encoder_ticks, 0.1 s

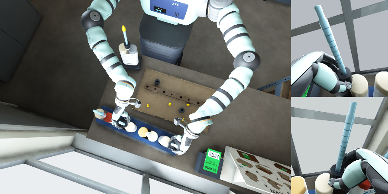R joints 110 32 -101 67 80 -59 141, 711 -20 244, 34 45 -82, 80 -60 0, 30, tips 12 18 104, 18 61 105, 3 61 105. L joints 100 56 -94 65 99 -45 81, 729 225 244, 17 -43 -88, -93 -38 1, 30, tips 13 -16 105, 18 -60 106, 3 -59 106. Torso joints 229. Base. Camera 721 90 1061, -20 -7 -98, -31 95 0
3299,2416,898,2815,2961,1375,3655,30,12,18,104,18,61,105,3,61,105,3186,2680,983,2784,3180,1535,2975,30,13,-16,105,18,-60,106,3,-59,106,229,0,0,2048

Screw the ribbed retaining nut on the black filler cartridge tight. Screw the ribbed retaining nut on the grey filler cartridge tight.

3240,2472,971,2784,3048,1566,3220,35,12,15,104,18,63,105,3,64,105,3279,2640,844,2837,3051,1430,3427,38,13,-13,105,18,-64,106,3,-64,106,228,0,0,2048
